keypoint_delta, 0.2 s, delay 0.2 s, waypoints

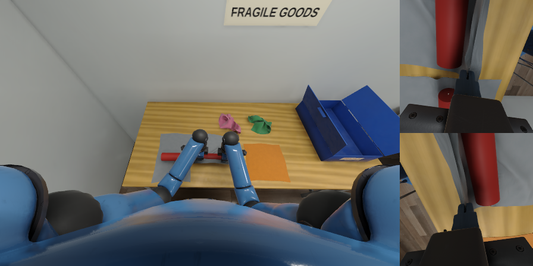R 144 775 292, -1 100 -9, 8 10 99, 2. L -1 777 304, -1 99 -10, -9 -10 -99, 2. Base. Head 0 58. Camera 866, 0 85 53, 100 0 0

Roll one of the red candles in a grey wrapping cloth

R501496521501500495500500486 L502496519499499499498499490 B500500500
